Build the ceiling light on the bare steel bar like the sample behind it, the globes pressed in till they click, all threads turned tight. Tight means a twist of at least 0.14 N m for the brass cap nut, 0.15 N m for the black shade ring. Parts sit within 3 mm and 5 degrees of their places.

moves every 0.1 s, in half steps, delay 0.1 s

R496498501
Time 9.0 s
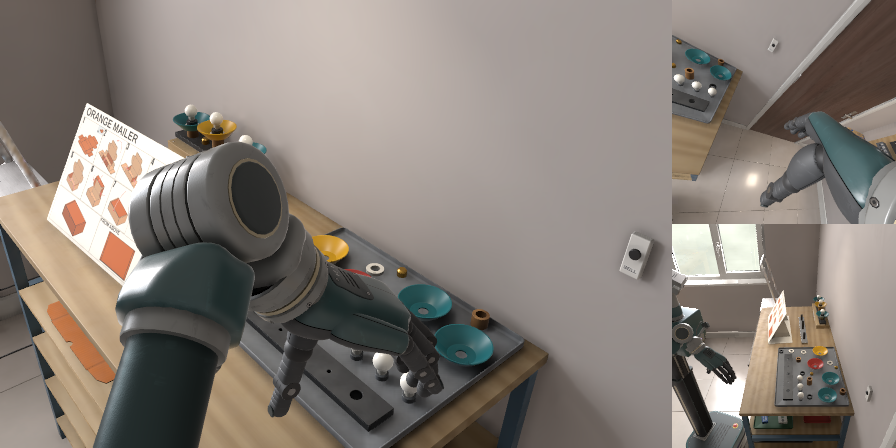C531 R508593343500600500592500539096t515488623i521606624m504606625r487607622l472604602e472582261

hold
Ri501500500r500489501l500498501
Ri502500500m501500500r500458494l502476507
Rm502500500r502436467l506446496
Rm502500500r503448447l507438468
Ri501500500r502477454l504461454
Rr501496475l502488462
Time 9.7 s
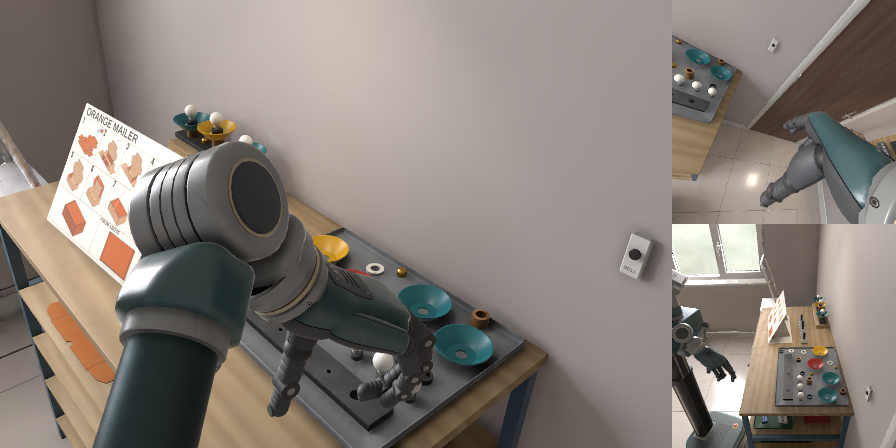C531 R508592343500600500592500539096t515488623i523606624m506606625r489543592l477551599e472582261

Rr500500493l500501483
Rr500500498
Rr500500498 B500500502
Rl501500499 B500500506
B500500513
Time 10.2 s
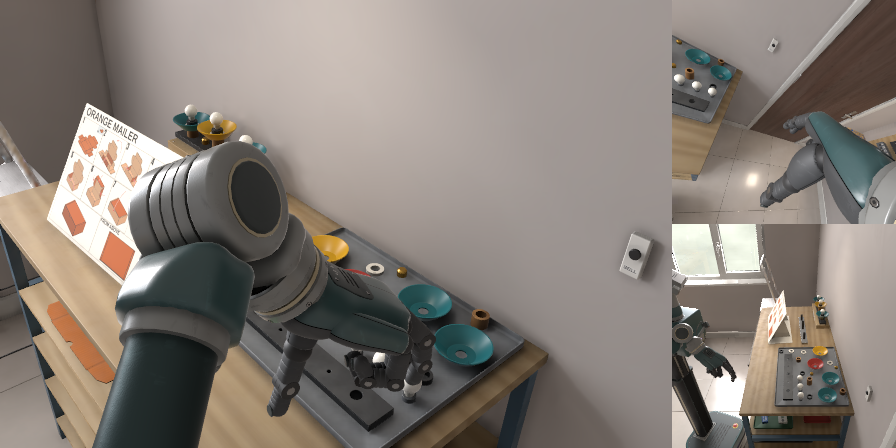C531 R508592343500600500592500539096t515488623i524605624m506606625r490540567l478539561e472582261

B499500521
B499500528
B499499534
B499499540
B499499546
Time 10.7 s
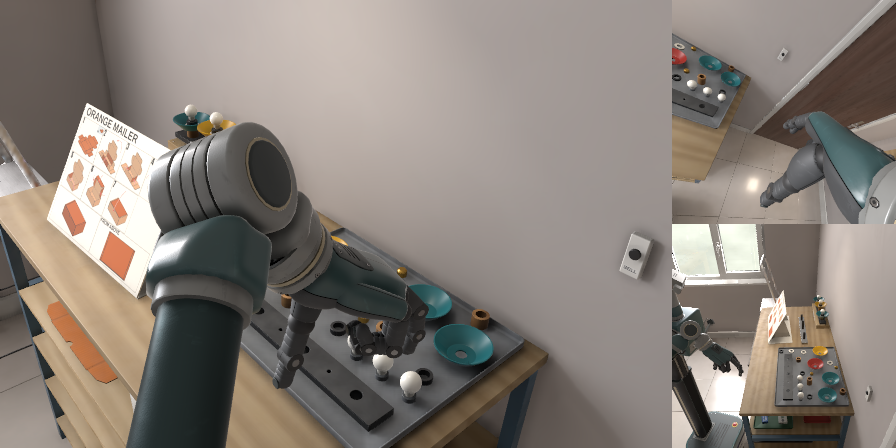C531 R508592353500600500589500546096t515488623i524605624m506606625r490540566l479539560e479582268

B499500552
B499499557
B498499562
B498499566
B498499571
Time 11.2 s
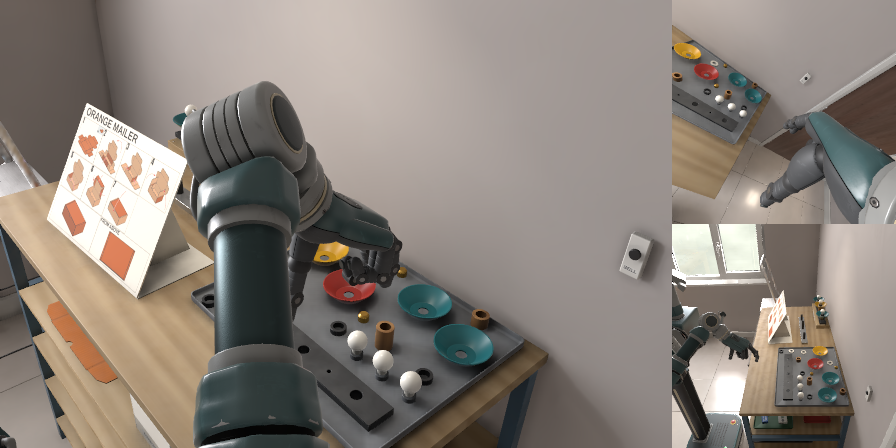C531 R506592377500600500578500563096t515488623i524605624m506606625r490540566l479539560e493582288

B499499575
B498499578
B498499581
B498499583
B498499585
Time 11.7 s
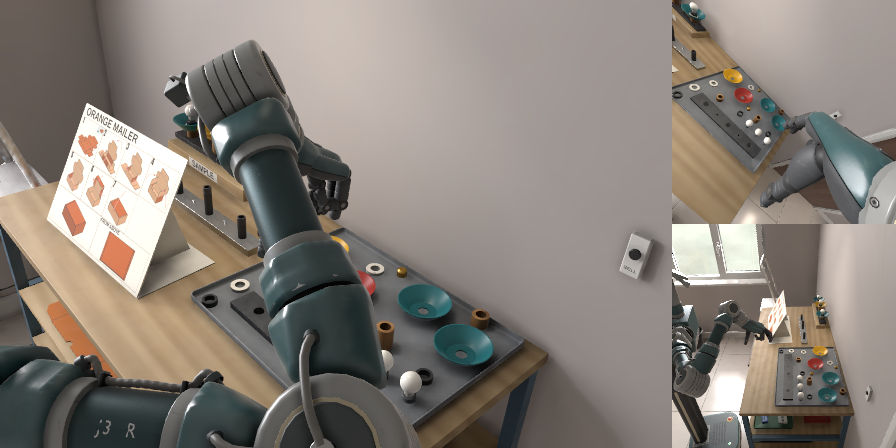C531 R494593409500600500558500582096t515488623i524605624m506606625r490540566l479539560e506582320

B498499586
B498499587
B498499587
B498499587
B498499586
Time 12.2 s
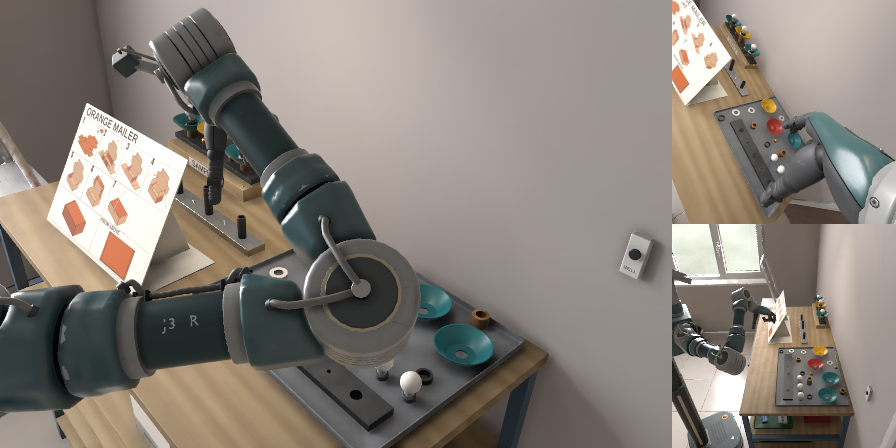C531 R470592440500600500529500596096t515488623i524605624m506606625r490540566l479539560e509582359

B498499585
B498499583
B498498580
B498499577
B498499574
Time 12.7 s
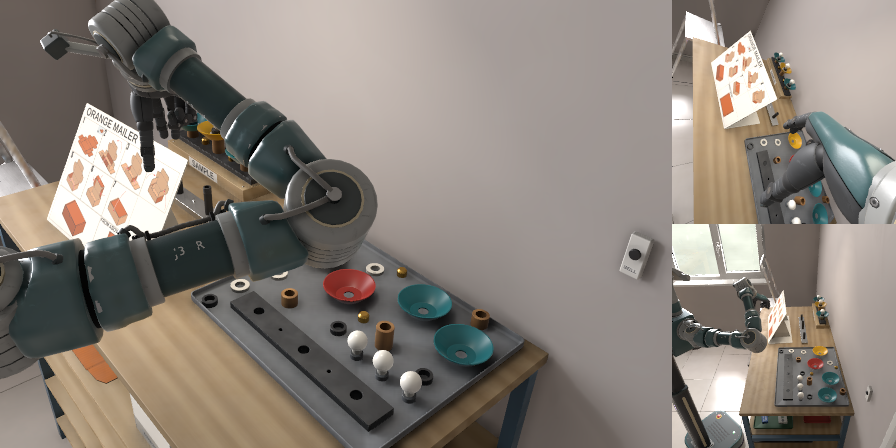C531 R438592461500600500499500600096t515488623i524605624m506606625r490540566l479539560e501582397

B498499570
B498499566
B499499561
B499499555
B499499550
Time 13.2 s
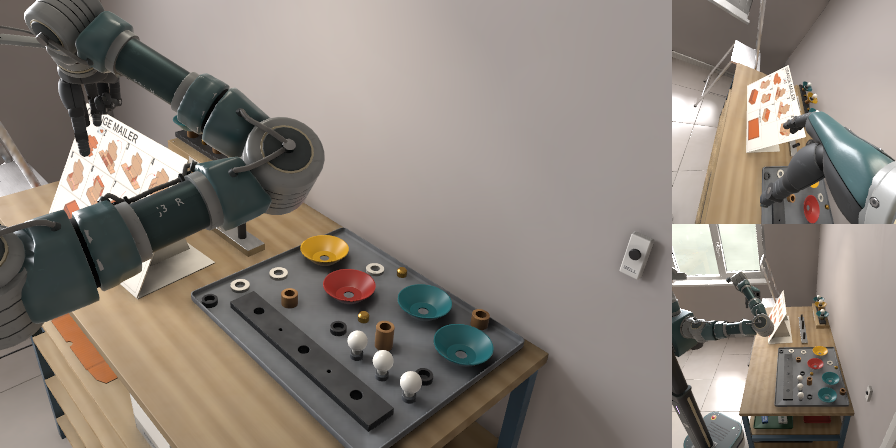C531 R408592471500600500474500596096t515488623i524605624m506606625r490540566l479539560e485582424

B499500544
B499500538
B499500532
B499500526
B500500519
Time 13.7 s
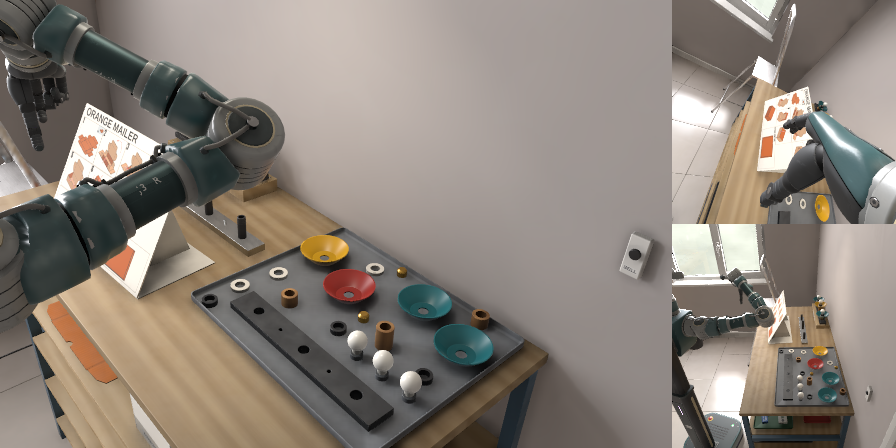C531 R389592473500600500459500591096t515488623i524605624m506606625r490540566l479539560e472582439

B500499511
B500499505
hold
hold
hold
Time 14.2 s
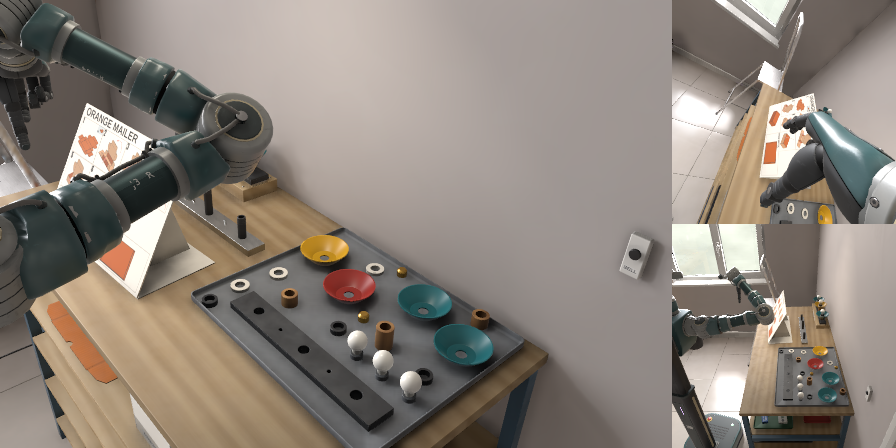C531 R385592473500600500455500589096t515488623i524605624m506606625r490540566l479539560e469582442

hold
hold
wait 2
R500504497496504501500
R503510500490510504500
R507520504483518509500
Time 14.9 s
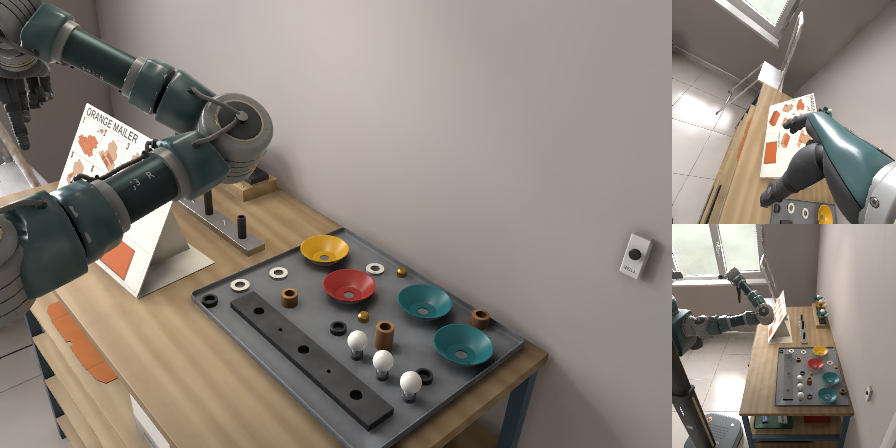C531 R385593473499600499456500590096t515488623i524605624m506606625r490540566l479539560e469582442

R511530508476526510500
R517540511468534513500
R521546512462542516500
R526554514456550516500
R530562515451560516500e521532484
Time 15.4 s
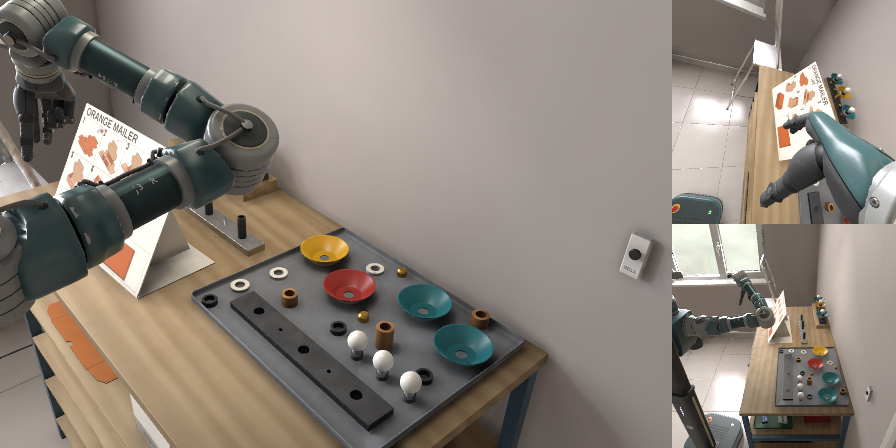C531 R388601475485596477480520596096t515488623i524605624m506606625r490540566l479539560e472585440

R537568516448570516500e522532480
R547574518444578512500e526530475
R555578517441584510500
R564584514439590505500
R574586513438596501500
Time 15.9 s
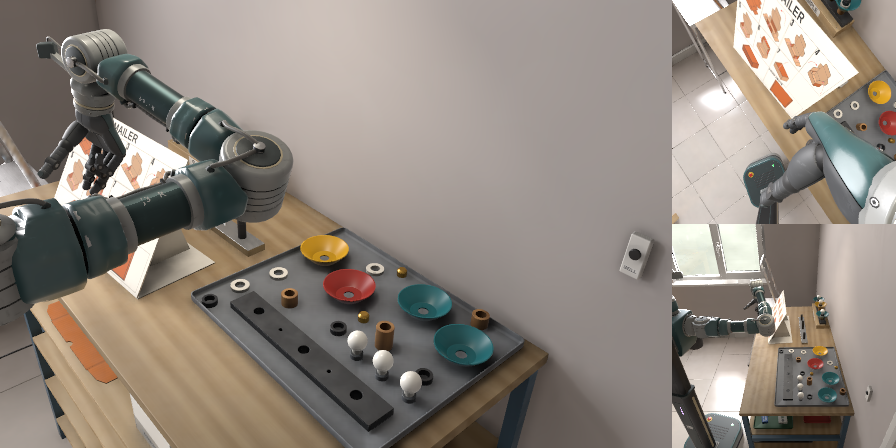C531 R398620480449574456531564570096t515488623i524605624m506606625r490540566l479539560e477593435

R585588507436602494500
R595586503436606488500
R605584495436606483500
R613580490439606477500
R620574480440606473500
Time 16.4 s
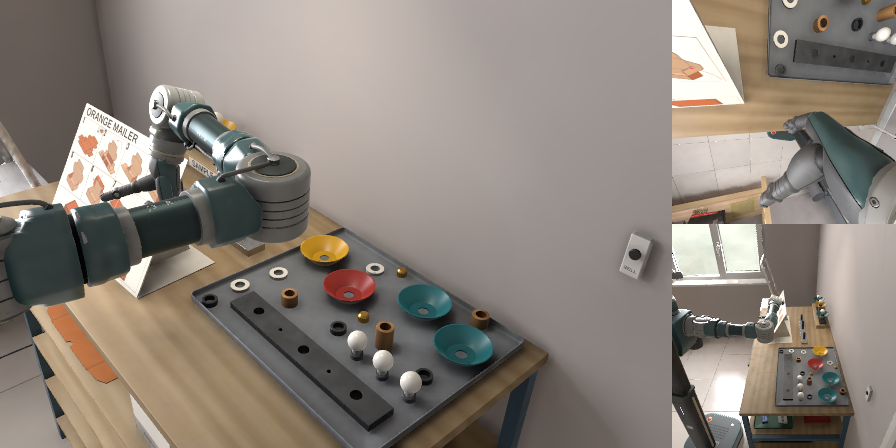C531 R420642483420557483560577478096t515488623i524605624m506606625r490540566l479539560e485594425

R624564472441604468500
R625554465444600466500
R622542460447596466500
R617530457451592464500
R612518456454586464500
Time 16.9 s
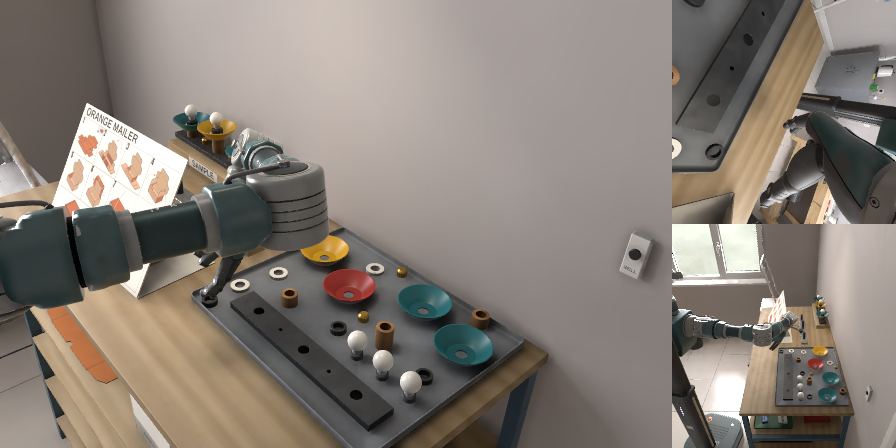C531 R454659477440578517515532407096t515488623i524605624m506606625r490540566l479539560e490591415

R604508456458578465500e501464487
R593500456463572467500e496446499
R584494459465566467500e493450502
R577488463468562469500e494468500
R562486471476550476500e496480499
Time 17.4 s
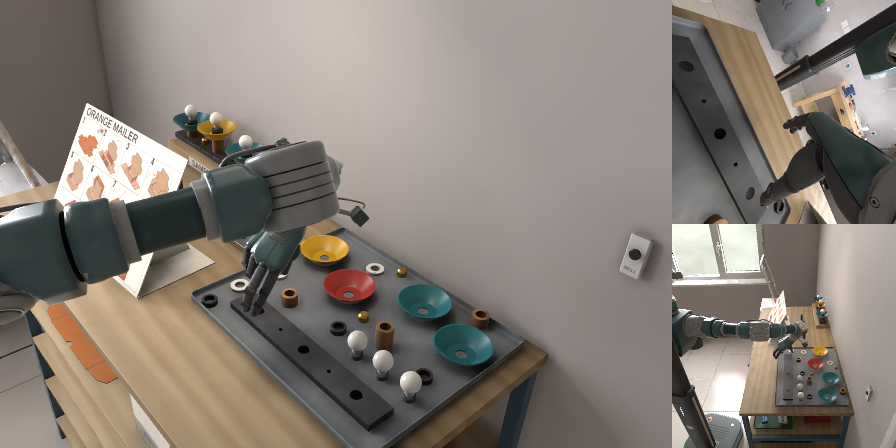C531 R482662466479597513454502411096t515488623i524605624m506606625r490540566l479539560e491581411

R546488475481538479500
R534488480486530483500
R524490484490522487500
R513492490494512494500
hold
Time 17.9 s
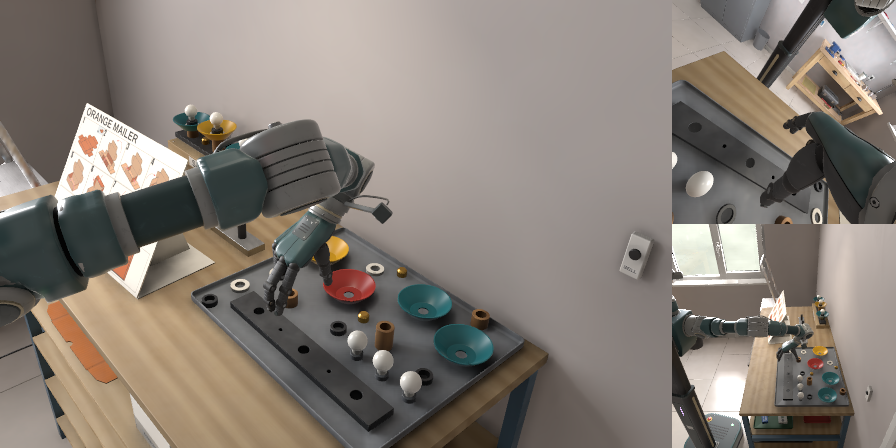C531 R495659460499600501426500433096t515488623i524605624m506606625r490540566l479539560e490576410

R500500497
hold
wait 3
R497498497
R496498496
hold
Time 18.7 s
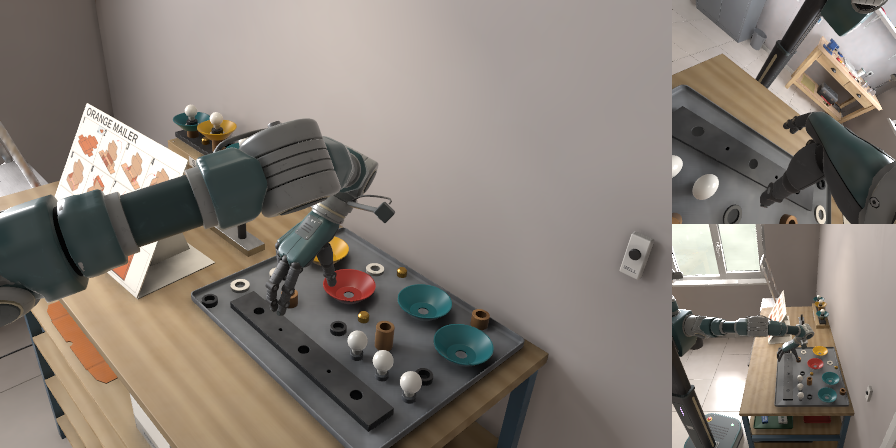C531 R496659460499600500425499434096t515488623i524605624m506606625r490540566l479539560e490576410

hold
hold
R497508497501502499500t500505501i500492501m500495500
R497520497t500510501i500486501m500489500
R499538496t500511501i500486501m500488500
R500550497499500499500t500513500i500489500m500488500
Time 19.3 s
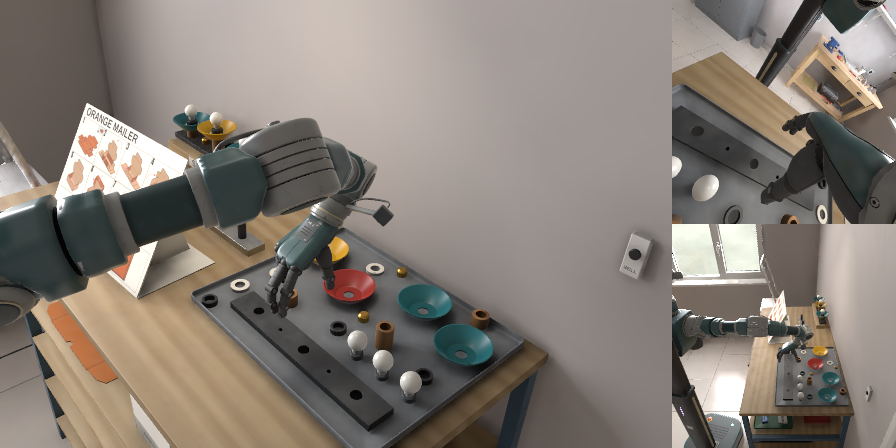C531 R495662460500600500424500434087t515495624i524594626m506599625r490540566l479539560e490577411

R500546497t500511500i500496500m500489500
R497532497t500506500i500496500m500495500
Ri500501500m501500500
R497502497t500511500i500495500m500497500r500500499l500500499
Rt500502500i500499500m500498500r500501500
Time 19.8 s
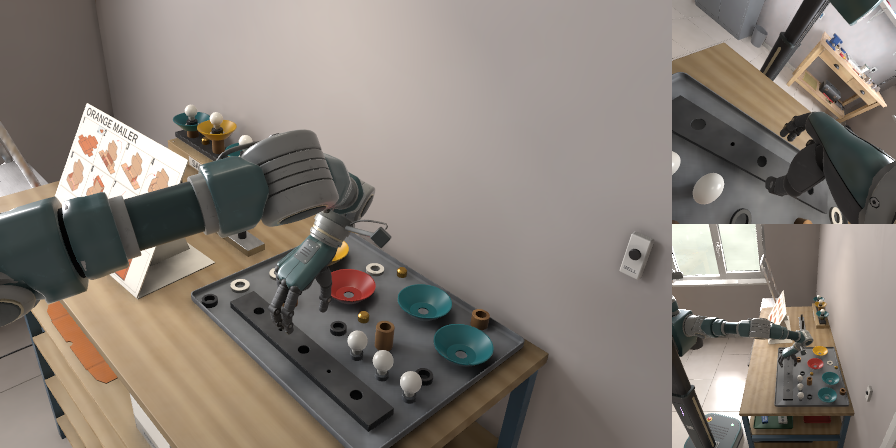C531 R495671460500600500424500434067t515506624i524587626m506588625r490540566l479539560e490581413

Rt500511500i500494500m500493500r500500499l500500499
Rt500496500i500501500m500499500r500500501l500500501
hold
Rm500502500
hold
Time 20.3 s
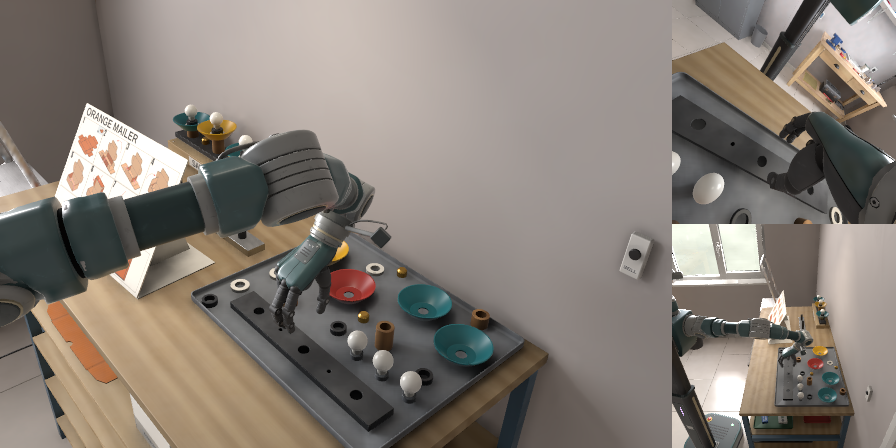C531 R495671460501600500425500434061t515510625i524585626m506585625r490540566l479539560e490581413

hold
R497510497l500500499
R496524496
R493548496
R494566497501502501500
R496572496
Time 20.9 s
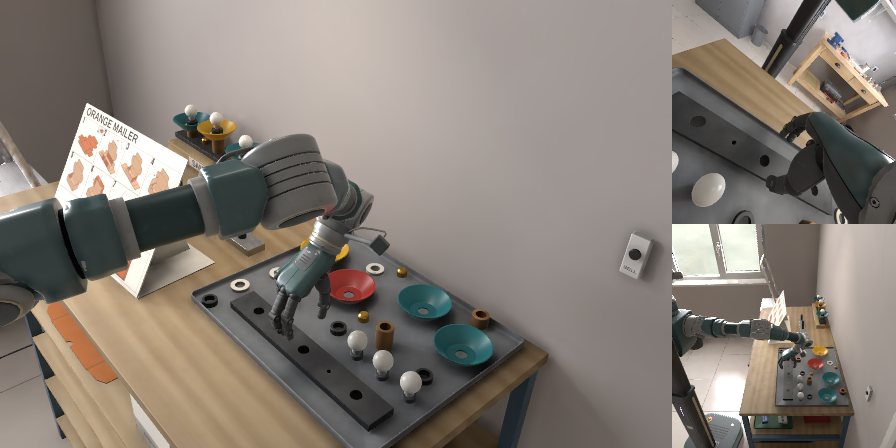C531 R495676459501600500424500434063t515508624i524586626m506586625r490540567l478539559e490584414

R499564496
R499546499
R497528497
R499512496
hold
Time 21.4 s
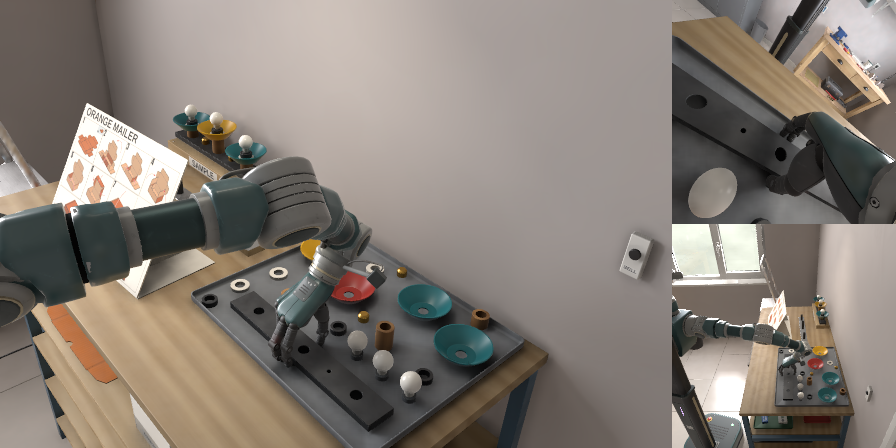C531 R495690459500600500424500435063t515508624i524586626m506586625r490540567l478539559e488593419

hold
R499500499t500503500i500498500m500497500
R499498499t500509500i500493500m500492500
R499496499t500512500i500489500m500489500
Rt500508500i500497500m500497500r500500499
Rt501520497i499494499m500493498r500500497l501500498
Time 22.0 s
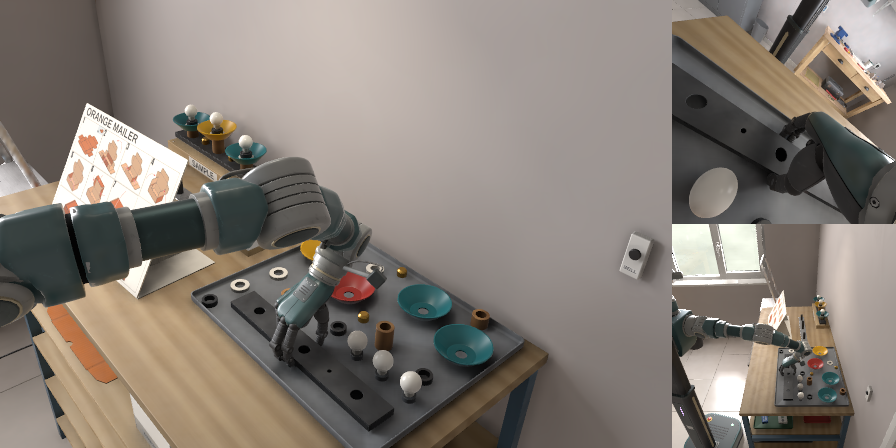C531 R495690459500600500424500435054t515511624i524580626m506580625r490540567l478539559e488593419

Rt502533493i499488498m500487496
Rt503535491i499485497m500484495r500500497l501500497
Rt503536490i499480496m499480494r500500497
Rm499479494r500500497l501500498
Rr500500497l500500498
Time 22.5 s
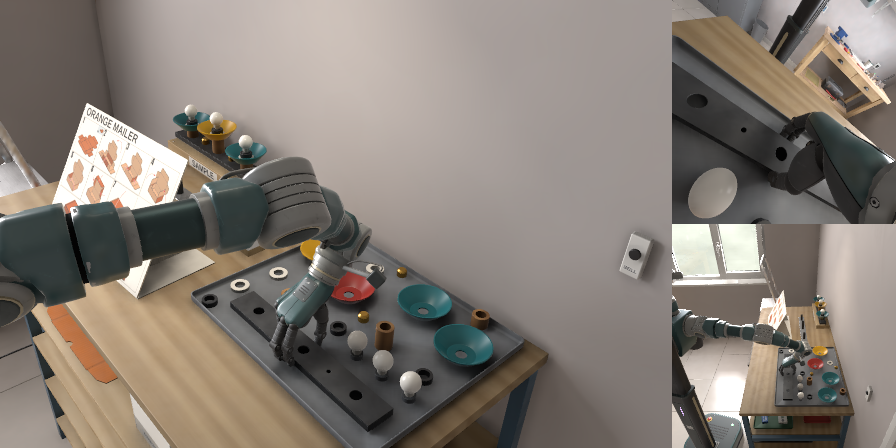C531 R495690459500600500424500435051t515514624i524580625m506580625r490540562l479539556e488593419

R499496496i498481497m500480495r500500497l500500498
R499484496
R497468497r500501497l500501498
R496442499501498499500
R494416500
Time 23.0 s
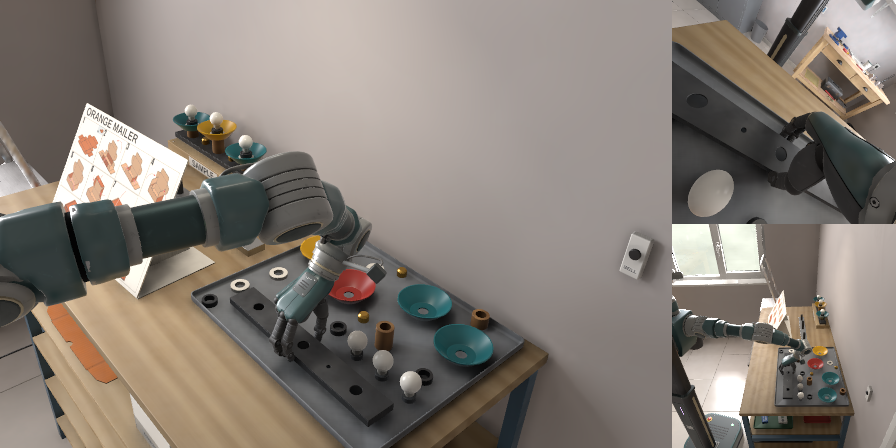C531 R495686459500600500424500435051t515514624i523580625m507580625r490540558l479540553e489590418

R487396504500498500500r500501499l500501498
R483390509499496501500
R482396510500494500500
R483410509500496500500r499501499
R487434504500498500500
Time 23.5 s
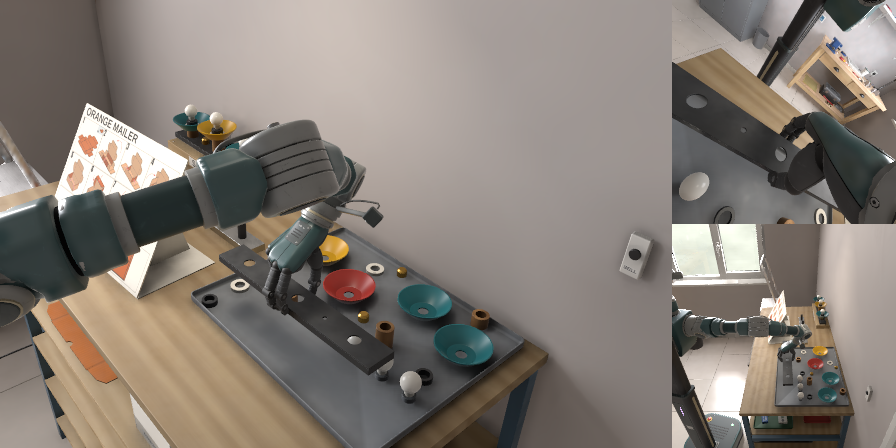C531 R491660462501600501426501432051t515514624i523580625m507580625r490541557l478541551e490577411

R492458503
R496478501
hold
hold
hold
hold
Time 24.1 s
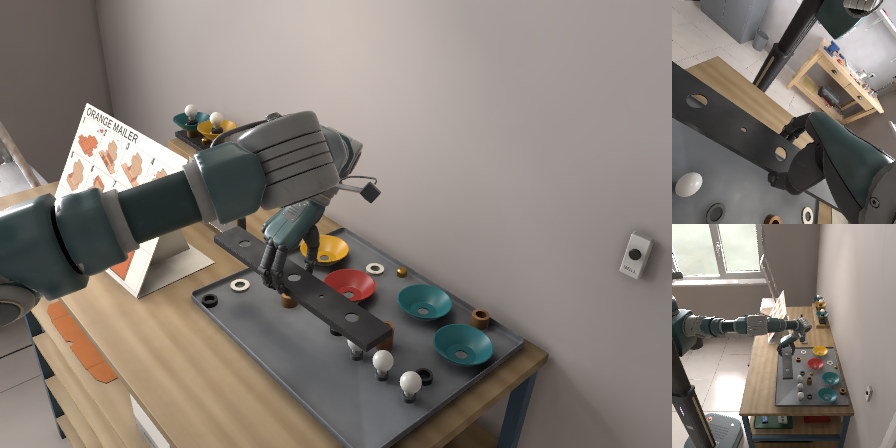C531 R490652463500600500427501432051t515514624i523580625m507580625r490542556l478541551e490573409

R499498496500498500500 B503500500
B509500500
B516501500
B522501500
R494500503 B528502500
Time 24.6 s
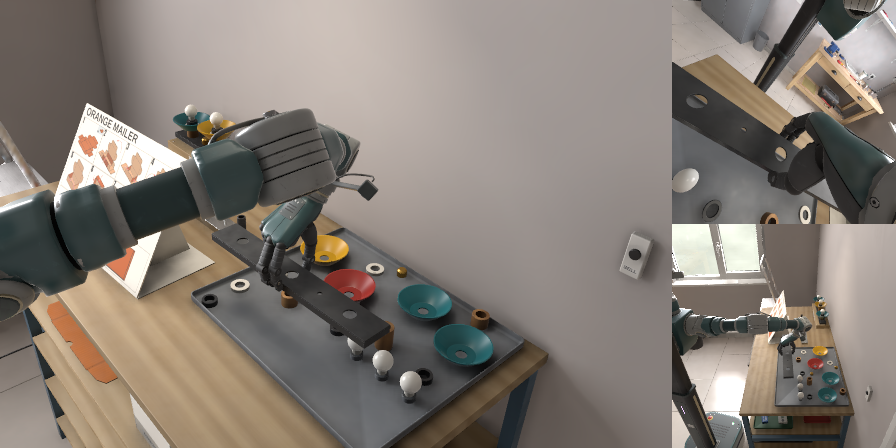C531 R488652467500600500427500431051t515514624i523580625m507580625r490542556l478541551e487573414

B534502500
B539502500
B544502500
B548502500
B552503499
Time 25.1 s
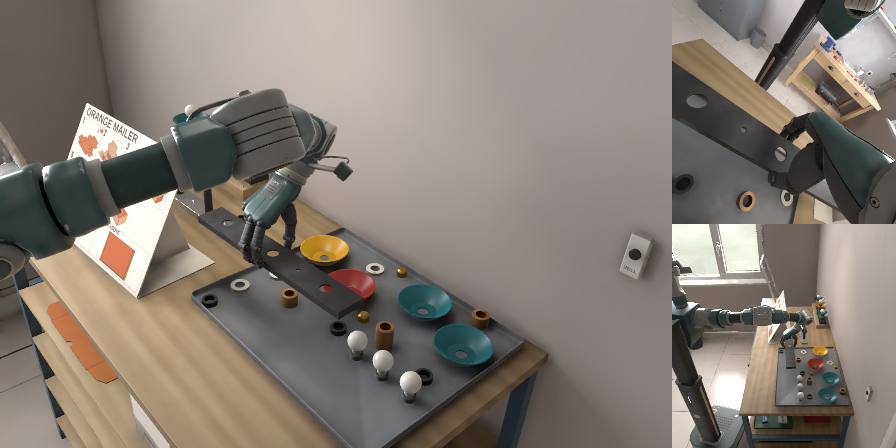C531 R478653483500600500427500431051t515514624i523580625m507580625r490542556l478541551e479574428

B556503499
B559503500
B560503500
B561503500
B563503499
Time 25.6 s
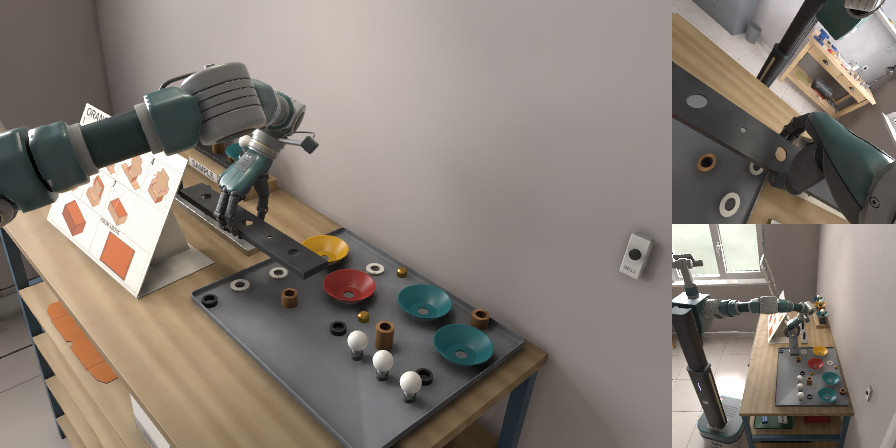C531 R463653510500600500427500431051t515514624i523580625m507580625r490542556l478541551e465574454

B563503500
B562503500
B561503500
B560503499
B557503499
